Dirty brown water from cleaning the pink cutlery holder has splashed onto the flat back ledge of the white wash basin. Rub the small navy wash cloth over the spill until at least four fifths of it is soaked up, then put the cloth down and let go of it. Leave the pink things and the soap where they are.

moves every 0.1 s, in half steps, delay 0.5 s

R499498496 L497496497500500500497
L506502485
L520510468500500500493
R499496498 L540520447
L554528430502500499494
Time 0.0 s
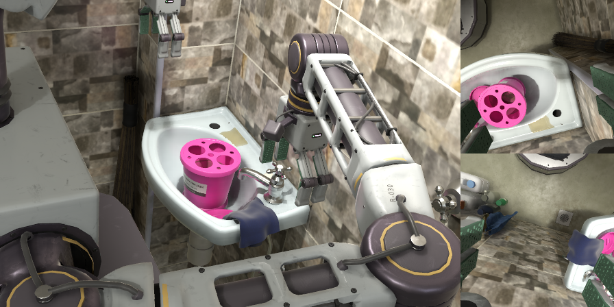C534 R548653469500600499456500590112e562608370 L482650580500600500456500590112e390618548

L562534421
L567536417499500498495
L568534416
L568536416500502497494
L566536416
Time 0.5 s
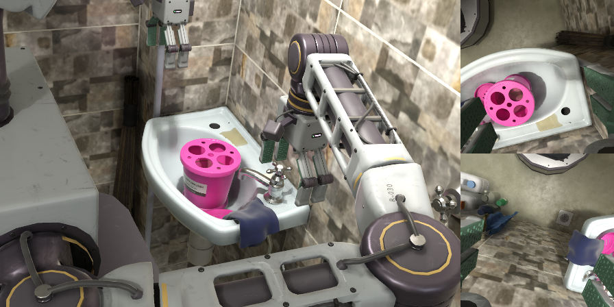C534 R548653470500600499456501590112e562608370 L488654572499600500456500590102e390609548

L566534416500500497495
L567534417
L568534416497500497495
L567536417
L567536417499500496493
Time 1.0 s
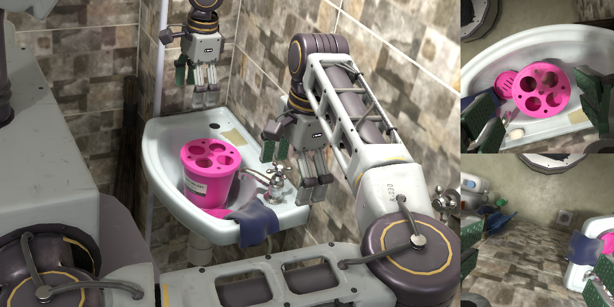C534 R548653470500600499456501590112e562608371 L506664552499600501456499590087e405587547

L567538417
L565542419
L560554428
L552568437
L539570453499500498500e575540488
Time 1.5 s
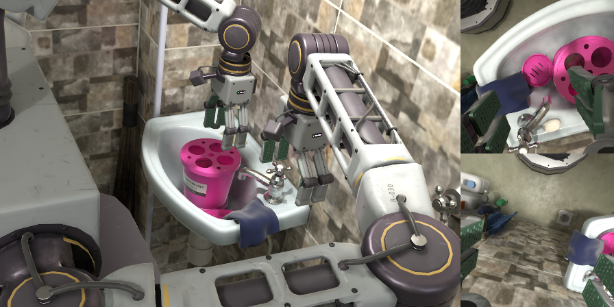C534 R548653469500600499456501590112e562608371 L523674532499600500456499590075e428578543

L526558469e550550501
L516538485e526542507
hold
L500498497
hold
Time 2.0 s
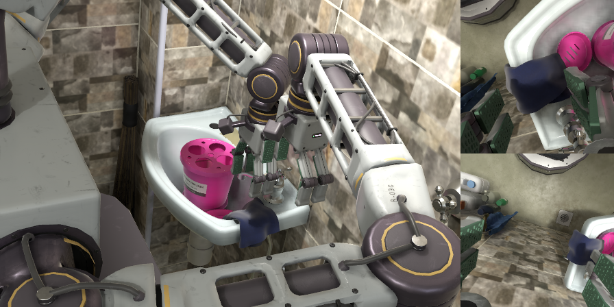C534 R548653469500600499456501590112e562607371 L539689514499600500456499590070e453578537

hold
hold
hold
L500494497
hold
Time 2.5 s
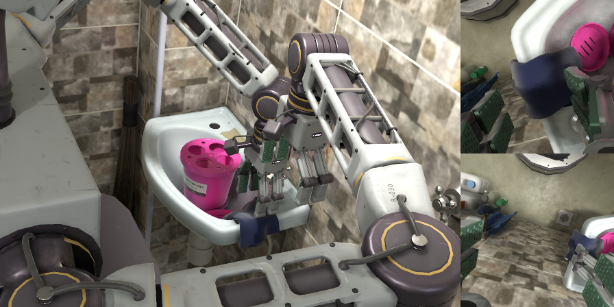C534 R548653469500600499456501590112e562607371 L541696511500600500456500590070e460585537

hold
hold
L496514498
L494530499
L494540499
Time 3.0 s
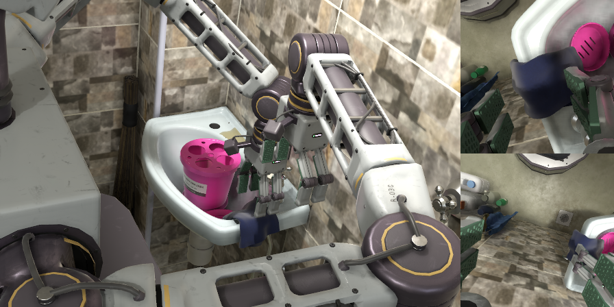C534 R548653469500600499456501590112e562608371 L542696511500600500456500590070e460585537

L497538500
L494536499
L496530501
L497518500
L499504498
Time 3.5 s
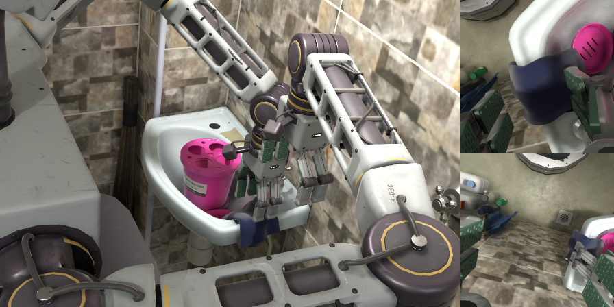C534 R548653469500600499456501590112e562608371 L541700511500600500456500590070e461586537

hold
L497498497500500500486
hold
hold
hold
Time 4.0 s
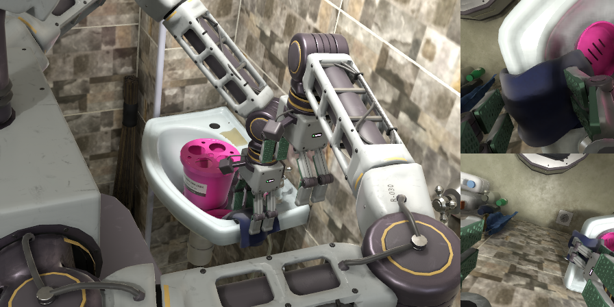C534 R548653469500600499456501590112e562608371 L541708512500600500456500590070e463590537

hold
hold
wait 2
L500500497498500501490
L500500497498500501490
L499500496497502500490
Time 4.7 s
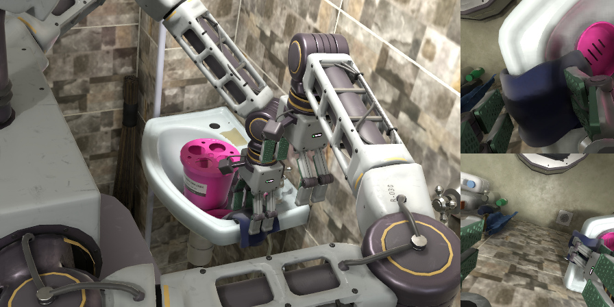C534 R548653469500600499456501590112e562608371 L540708512500600500456500590067e464589537

L499498498499502498490
L499496498499500498490
L497494500498500501490
L496492501498500501490
L495492504501500502490
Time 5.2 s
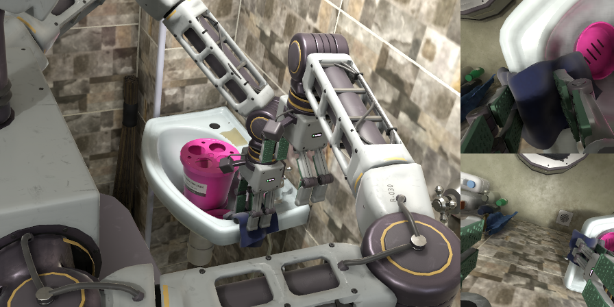C534 R548653469500600499456501590112e562608371 L541707512500600501456499590047e464589537

L495490504503500500490
L496490501501500502490
L497492500500500500491
L499494498500500500493
L499494498500500500494
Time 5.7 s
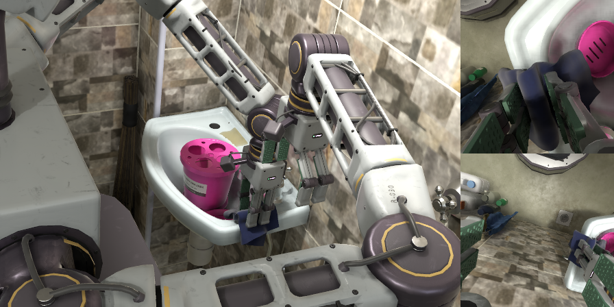C534 R548653469499600499456500590112e562608371 L541706511500600499456501590029e463589537

L499496498500500500495
L499496498502500499495
L499498498502500499495
L500496497
hold
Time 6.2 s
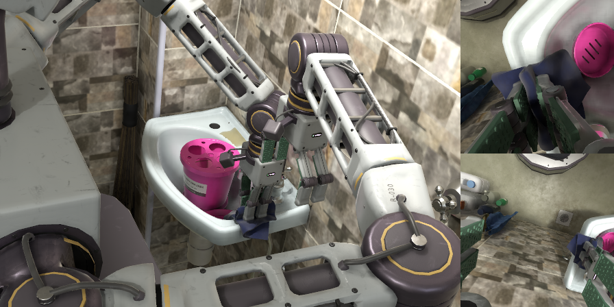C534 R548653470500600499456501590112e562608371 L540704512500600500456500590010e462588538

hold
hold
hold
L493472498502500499500
L487444500503500495500
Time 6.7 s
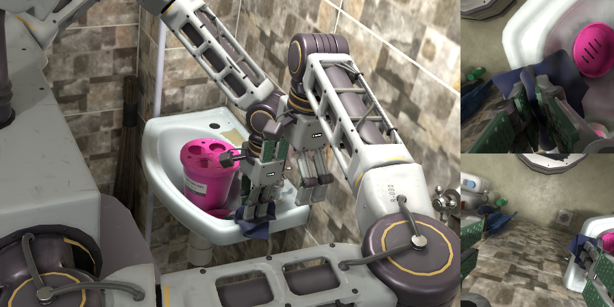C534 R548653469500600499456501590112e562608371 L540704512500600500456500590010e462588538

L482414507505500491500
L477404513505500491500
L473410540508500491500
L469432566509500492500
L468462588510500497500
L470484599512500498500
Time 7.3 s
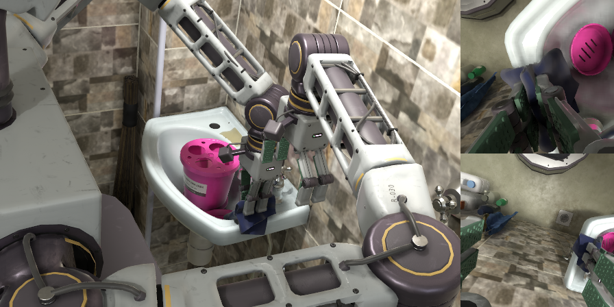C534 R548653470499600499456501590112e562608371 L540699512502600501456500590010e458585538

L470496606511500501500
L470498606511500501500
L472500602513500500500
L475500603513500500500
L479504604513500500500
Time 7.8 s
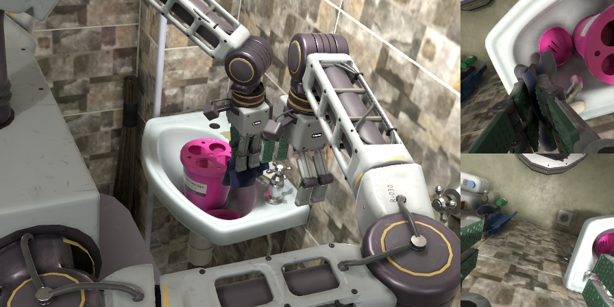C534 R548653469500600499456500590112e562608371 L532680525510599508456497590010e439578542

L484506608510500500500
L493512606508500501500
L500516605507500502500
L509520601507500505500
L516524595505500503500
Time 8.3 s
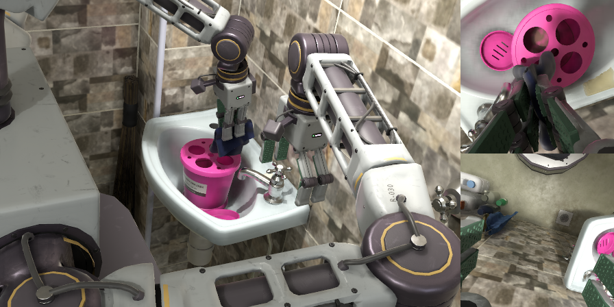C534 R548653469500600499456501590112e562608371 L525681552511598517457490589009e427583546

L518536576507500502500
L516546551
L512552521
L510554500
L508552488
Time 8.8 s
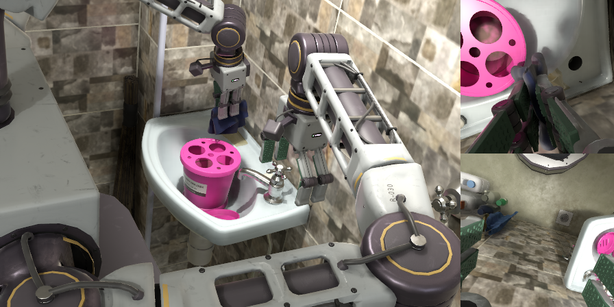C534 R548653470500600499456501590112e562608371 L524685581509597522457484589009e428588548

L507544487
L504524489
hold
hold
L499498498
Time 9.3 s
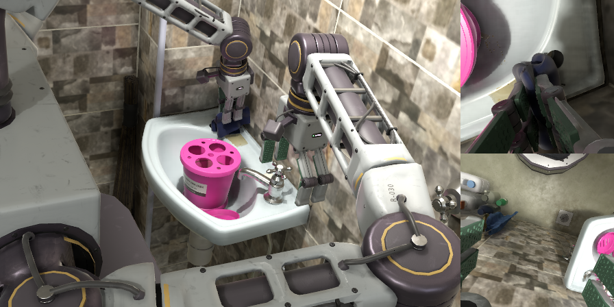C534 R548653470500600499456501590112e562608371 L527698593507597524457481588009e439594549

L500498497
L506498485
L510498474
L513496469
L515496467
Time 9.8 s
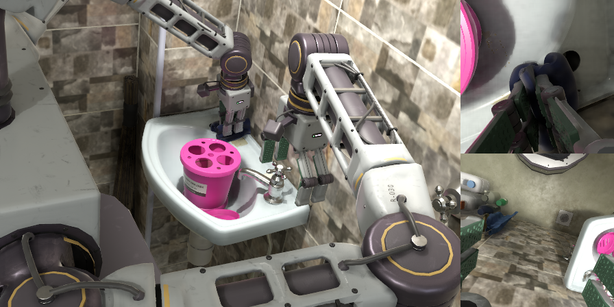C534 R548653469500600499456501590112e562608371 L528704591508597525457481588009e442596549

L516496469
L516496469
L513496469
L511496473
L501496494
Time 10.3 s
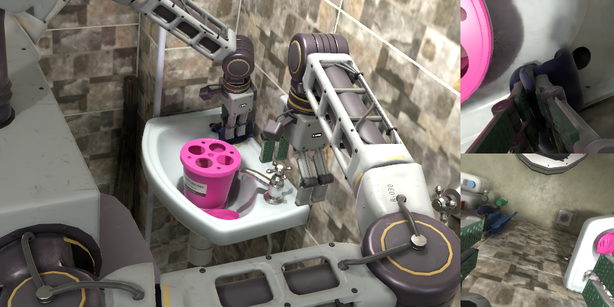C534 R548653469500600499456501590112e562608371 L530705588508597525457481588009e443596548

L490496516
L483498529
L481498531
L483496529
L485496523
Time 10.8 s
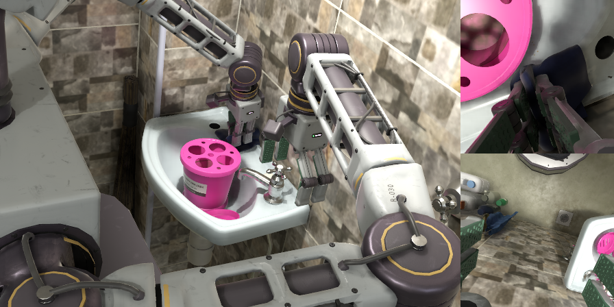C534 R548653469500600499456501590112e562608371 L534705580508597525457481588009e447594546

L497496503
L509496480
L516496466
L517496463
L515496465
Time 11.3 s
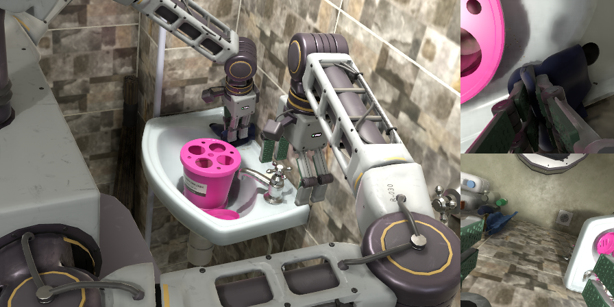C534 R548653470500600499456501590112e562608371 L531705587508597524457481588009e444596548

L513496469
L501496492
L490496516
L481496531
L481498534
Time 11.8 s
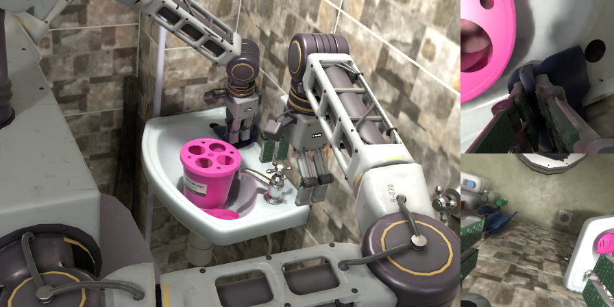C534 R548653469500600499456501590112e562608371 L533705583508597525457481588009e445595547

L481498534
L481496531
L481496531
L481496534504500502500
L479496535508500504500
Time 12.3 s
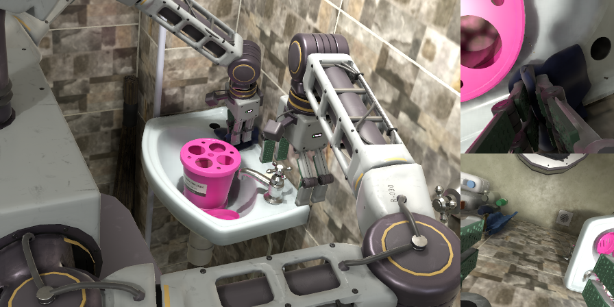C534 R548653469500600499456501590112e562608371 L533705583508597524457481588009e445595547

L476496535513500507500
L476496535516500507500
L476496535516500507500
L476496535515500506500
L480496529515500506500
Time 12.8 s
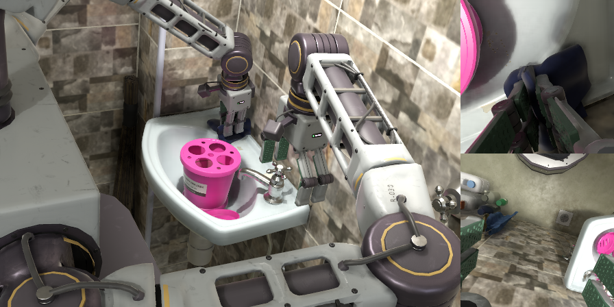C534 R548653469500600499456501590112e562608371 L528705592507597525457481588009e442597549

L487496516
hold
hold
L499496498
L500496497
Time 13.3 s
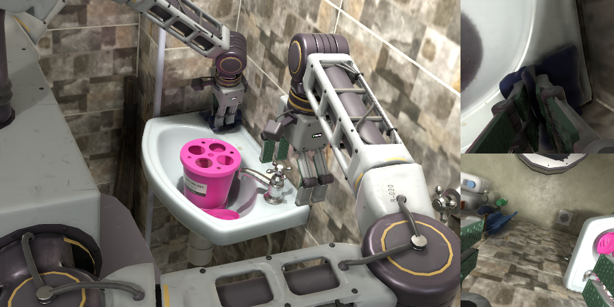C534 R548653469500600499456501590112e562608371 L522704602502593536459468585009e442596548

L504496486500500500500
L510496474497500500500
L515496467496500498500
L518496468495500497500
L516496466495500497500
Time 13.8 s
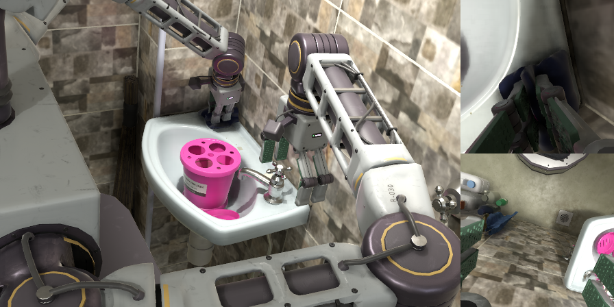C534 R548653469500600499456501590112e562608371 L521704604501592539459464584009e442595548

L516496466495500497500
L515498467495500497500
L515498467495500497500
L515498467495500497500
L515496467493500498500
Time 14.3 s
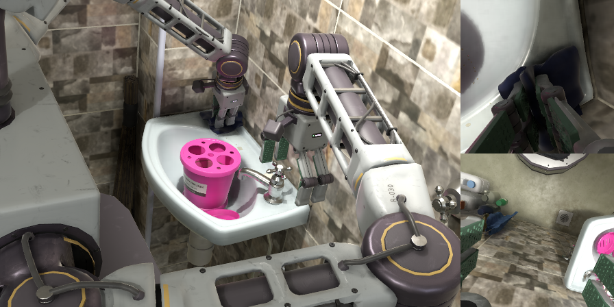C534 R548653469500600499456501590112e562608371 L524704599502593536458467585009e443595548

L515496467493500498500
L515496467495500497500
L515498467495500497500
L515496467495500497500
L516496469492500496500
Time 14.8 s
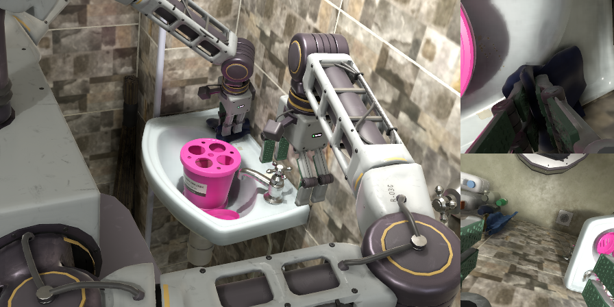C534 R548653469500600499456501590112e562608371 L528705591504595532458473586009e444595547

L513496474
L501498494
L490496516
L483496529
L481496534
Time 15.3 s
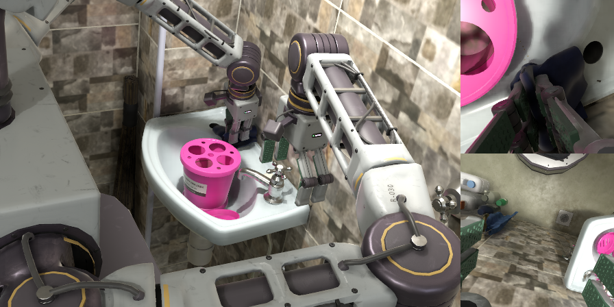C534 R548653469500600499456501590112e562608371 L533705583506596527457478587009e446594547

L481496534
L481496531
L483496529
L481496531503500500500
L479496535507500502500
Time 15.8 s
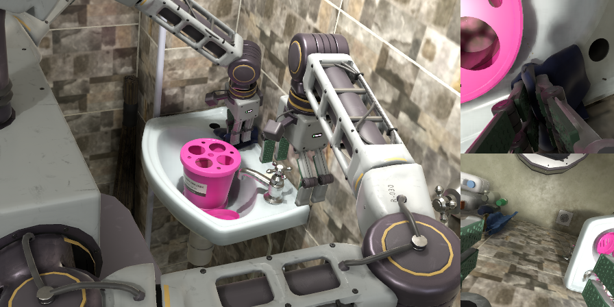C534 R548653469500600499456501590112e562608371 L533705583507597525457481588009e445595547

L478496536512500506500
L478496536513500507500
L478496533515500506500
L477498532515500506500
L479496528515500506500
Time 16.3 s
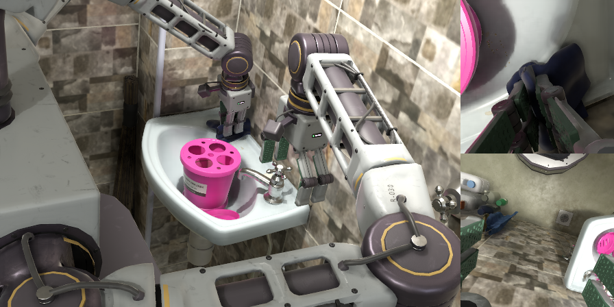C534 R548653469500600499456501590112e562608371 L528705592507597525457480588009e442597549

L487496516
L494496505
hold
hold
L500494497501500502515
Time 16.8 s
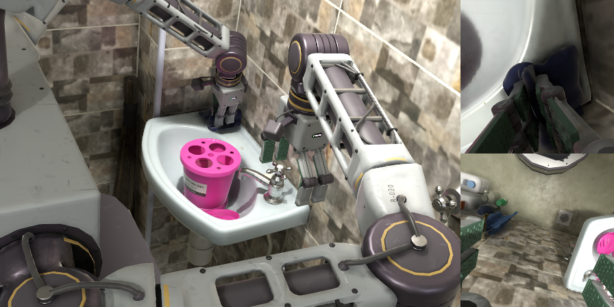C534 R548653469500600499456501590112e562608371 L523704602502593536458468585009e442596549

L500490497501500502533
L499486496
L498480494502500499518e505490496
L498474494
L498468491
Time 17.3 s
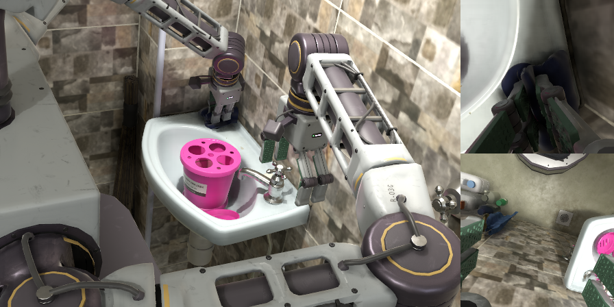C534 R548653469500600499456501590112e562608371 L521704604500592539459465584009e442596548

L499460486
L499450480
L496434467497500500500
L494426451496500498515
L490432434491500495500
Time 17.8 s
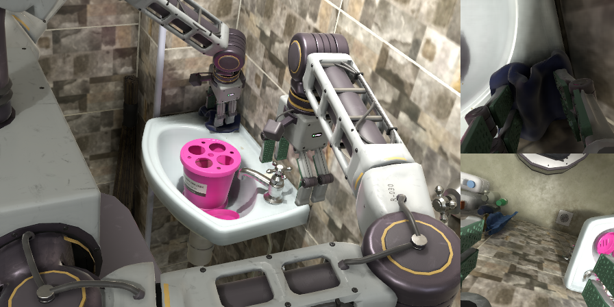C534 R548653470500600499456501590112e562607371 L521701604500592540459464584049e441594548

L488446422484500493524
L488454415481500490500
L487460418482500491507
L489468432485500494500
L494476451489502496500
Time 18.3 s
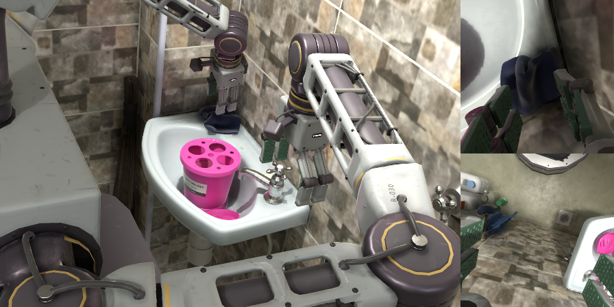C534 R548653470499600499456501590112e562608371 L521688597501592538459466584051e434587547

L496486473
L498494488497500500500
hold
hold
L497496497
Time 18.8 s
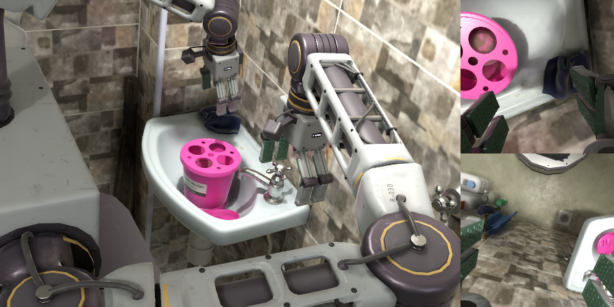C534 R548653469500600499456501590112e562608371 L518676577509596526457481588080e419585547

hold
hold
hold
hold
hold
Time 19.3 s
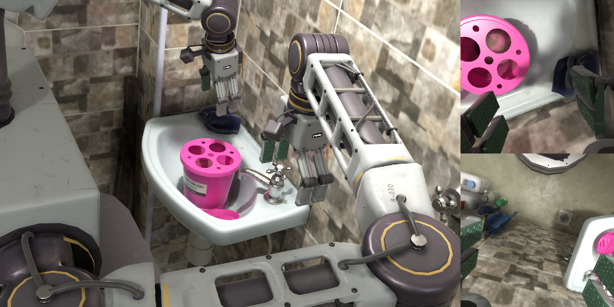C534 R548653470499600499456501590112e562608371 L518675574510597523457484589080e418585547

hold
hold
hold
hold
hold
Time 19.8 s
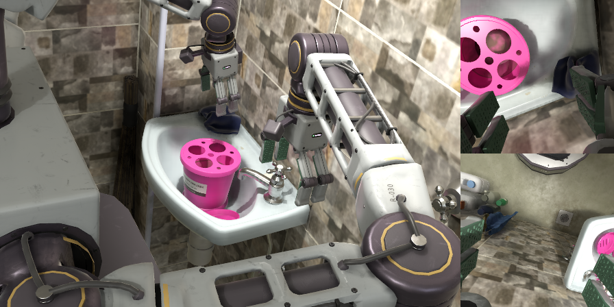C534 R548653469500600499456501590112e562608371 L518675574510597523457484589080e418585547

hold
hold
hold
hold
hold
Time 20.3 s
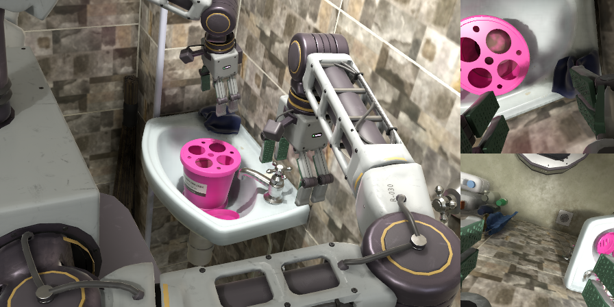C534 R548653469500600499456501590112e562608371 L518675574510597523457484589080e418585547

hold
hold
hold
hold
hold
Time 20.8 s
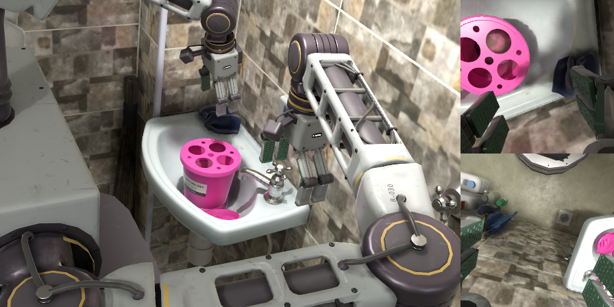C534 R548653469500600499456501590112e562608371 L518675574510597523457484589080e418585547

done
